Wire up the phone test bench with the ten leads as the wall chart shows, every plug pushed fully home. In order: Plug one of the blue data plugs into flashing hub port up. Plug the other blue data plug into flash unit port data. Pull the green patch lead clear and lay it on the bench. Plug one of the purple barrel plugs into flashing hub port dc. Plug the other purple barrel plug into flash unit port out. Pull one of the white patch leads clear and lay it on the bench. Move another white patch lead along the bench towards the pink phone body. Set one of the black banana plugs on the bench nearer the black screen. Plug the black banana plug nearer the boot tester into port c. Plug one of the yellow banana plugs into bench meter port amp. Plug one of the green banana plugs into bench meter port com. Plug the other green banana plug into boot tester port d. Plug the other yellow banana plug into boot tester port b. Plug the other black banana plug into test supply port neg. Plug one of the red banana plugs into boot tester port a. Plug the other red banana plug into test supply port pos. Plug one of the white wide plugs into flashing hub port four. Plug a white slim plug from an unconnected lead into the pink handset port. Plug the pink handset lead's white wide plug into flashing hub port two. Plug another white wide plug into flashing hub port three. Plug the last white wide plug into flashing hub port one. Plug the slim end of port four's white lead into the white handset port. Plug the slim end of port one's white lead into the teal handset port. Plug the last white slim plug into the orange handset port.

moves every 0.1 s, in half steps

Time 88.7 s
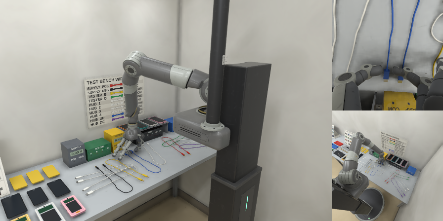C516 R449674593499600498430498429022t500475657i530623658m500520659r470623658e463526536

R500516500t500501499i500499501m500497499r500499501
Rt500502501i500502499m500501501r500502499
Rt500501500i500499500m500499500r500499500
Rt500503499i500497503m500496499r500497503
Rt500501500i500502498m500501501r500502498
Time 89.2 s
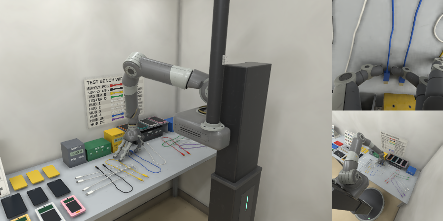C516 R449675593499600498430498429017t500477657i530621661m500518659r470620661e463527536

Rt500501501r500505496
Rt500503501i500504496m500498502r500504496
Rt500504501i500502498m500496501
Rt500505500m500495500
Rt500504500m500494499
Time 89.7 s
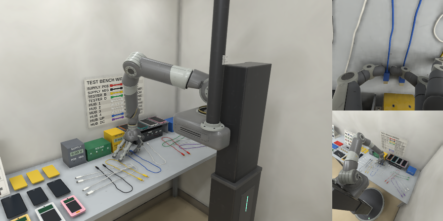C516 R449675593499600498430498429012t500481658i530622660m500516660r470624657e463527536

Rt500504500m500495500
Rt500503500m500495500
Rt500504500m500495500
Rt500504500m500495500
Rt500504500m500495500
